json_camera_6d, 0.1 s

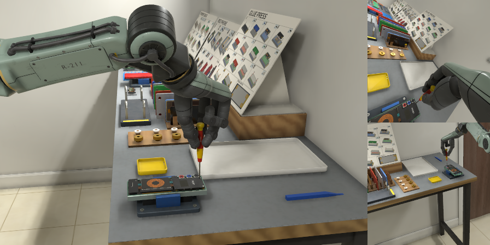R 32 31 749, 3 90 43, 70 -33 64, 1, tips 21 45 148, 31 67 151, 8 63 149, -14 51 69. Base. Camera 425, 0 -94 -35
{"arm": {"position": [0.032, 0.031, 0.749], "rotation": [-0.717, -0.279, 0.639, 0.697, -0.330, 0.637], "gripper": 0.001, "thumb": [0.021, 0.045, 0.148], "index": [0.031, 0.067, 0.151], "middle": [0.008, 0.063, 0.149], "ring": [-0.014, 0.051, 0.069]}, "base": [0.000, 0.000, 0.000]}

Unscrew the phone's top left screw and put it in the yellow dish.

{"arm": {"position": [0.033, 0.033, 0.748], "rotation": [-0.893, -0.203, 0.403, 0.451, -0.393, 0.801], "gripper": 0.000, "thumb": [0.022, 0.051, 0.147], "index": [0.030, 0.061, 0.149], "middle": [0.008, 0.063, 0.150], "ring": [-0.014, 0.051, 0.069]}, "base": [0.000, 0.000, 0.000]}
